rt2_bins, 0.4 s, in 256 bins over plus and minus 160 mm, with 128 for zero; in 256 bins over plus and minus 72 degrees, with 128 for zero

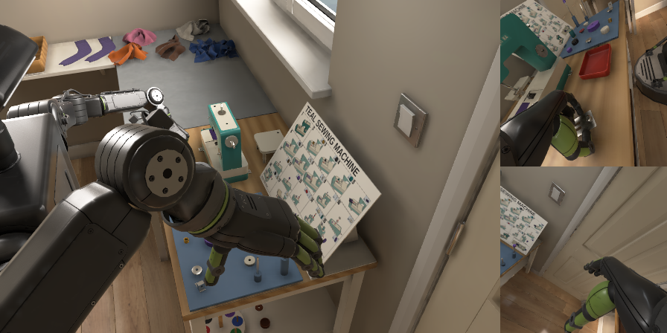R 359 -334 511, 0 0 -100, 100 0 0, 96, tips 15 -12 123, 21 106 124, 4 106 125, -13 107 122, -28 104 102. L 340 555 -3, -6 -1 -100, -59 81 2, 18, tips 17 -23 107, 18 -68 108, 7 -45 62, -10 -43 56, -22 -41 51. Base. Camera 261 -632 930, 22 73 -64, 96 -30 -1

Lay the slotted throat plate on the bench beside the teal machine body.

0 128 128 128 128 128 128 0 128 128 128 128 128 128 128 128 128 128 128 128 128 128 128 128 128 128 128 128 128 179 127 134 129 127 120 128 128 129 132 128 130 131 127 128 130 128 128 128
